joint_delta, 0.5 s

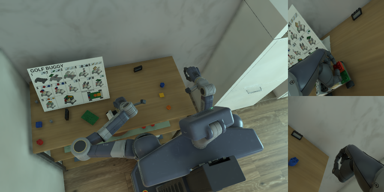R joints 15 24 -10 125 9 -81 -3, 521 -207 151, 50 0 -87, 86 9 50, 0, tips 17 40 105, 20 51 107, 7 44 67, -10 42 60, -22 40 55. L joints 68 82 -94 127 46 -80 73, 426 239 55, 0 1 -100, -98 -21 0, 9, tips 18 -30 107, 18 -63 108, 6 -45 66, -10 -42 59, -22 -41 53. Torso joints 431. Base. Camera -117 363 1268, 43 -20 -88, -28 -96 9

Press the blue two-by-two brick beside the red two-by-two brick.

Rt501502499i500498499m500500500r500500500l501500500 L514544563498576481484502t499501499i500497500m500501507r500501505l501502505 B500500500
